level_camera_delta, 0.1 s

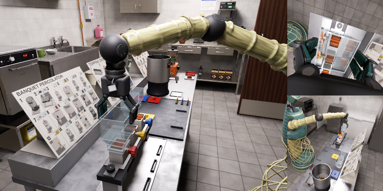R -88 323 593, 0 100 0, -96 0 29, 100. Base. Camera 614, 0 38 93, 100 0 0

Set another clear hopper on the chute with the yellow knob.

R500496500500500500500 B500500500
